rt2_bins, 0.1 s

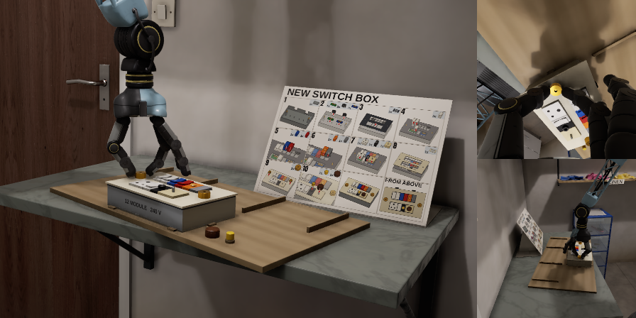R 637 -194 92, 2 -2 -100, 70 -71 3, 20, tips 0 -24 176, 30 95 175, 0 20 177, -30 95 177. Camera -355 -970 374, 86 46 -20, 48 -88 4

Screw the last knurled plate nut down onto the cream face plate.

0 128 128 129 128 128 166 217 128 127 128 128 128 128 128 129 129 128 128 128
